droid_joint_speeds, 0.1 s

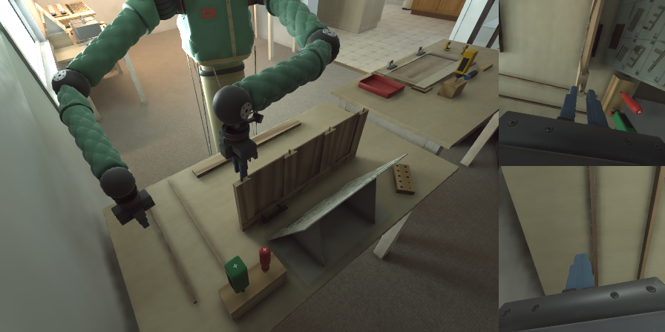R joints 62 46 -76 74 73 -79 -3, 886 -421 83, 0 0 -100, -49 87 0, 0. L joints 76 9 -75 64 72 -95 -15, 938 -79 287, 0 0 -100, 92 39 0, 17. Torso joints 831. Base. Camera 1436 -133 782, -71 11 -69, 22 97 -7

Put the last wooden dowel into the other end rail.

[0.00, 0.00, 0.00, 0.00, 0.00, 0.00, 0.00, 1.00, 0.00, 0.00, 0.00, 0.00, 0.00, -0.01, 0.00, 1.00, 0.000, 0.000, 0.000, 0.00]
